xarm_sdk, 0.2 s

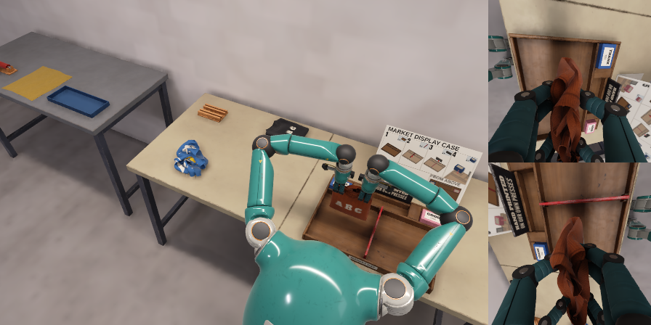R 468 -41 1058, 23 3 -97, -97 0 -23, 4, tips 0 -12 144, 12 9 145, -12 10 145. L 466 57 1056, 23 -4 -97, 97 0 23, 5, tips 0 11 144, 12 -11 146, -12 -11 146. Base. Camera -570 -76 2176, 61 35 -71, 49 -87 -1
right.set_servo_cartesian([467.7, -41.3, 1057.7, -166.5, 1.9, -89.6])
right.set_gripper_position(30)
right.move_thumb(0.0, -11.9, 144.3)
right.move_index(11.5, 9.5, 145.2)
right.move_middle(-11.5, 9.8, 145.3)
left.set_servo_cartesian([465.8, 56.7, 1056.4, 166.6, 2.1, 89.6])
left.set_gripper_position(35)
left.move_thumb(0.0, 11.3, 143.9)
left.move_index(11.5, -10.8, 145.8)
left.move_middle(-11.5, -11.0, 145.5)
base.move(0.0, 0.0, 0.0)

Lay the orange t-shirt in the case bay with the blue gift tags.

right.set_servo_cartesian([434.4, -41.2, 1052.6, -168.6, 1.9, -89.7])
right.set_gripper_position(0)
right.move_thumb(0.0, -4.2, 141.1)
right.move_index(11.5, 3.9, 143.1)
right.move_middle(-11.5, 4.0, 143.2)
left.set_servo_cartesian([432.4, 56.6, 1051.6, 168.4, 2.1, 89.8])
left.set_gripper_position(0)
left.move_thumb(0.0, 4.1, 141.0)
left.move_index(11.5, -4.9, 143.3)
left.move_middle(-11.5, -5.3, 143.1)
base.move(0.0, 0.2, 0.0)
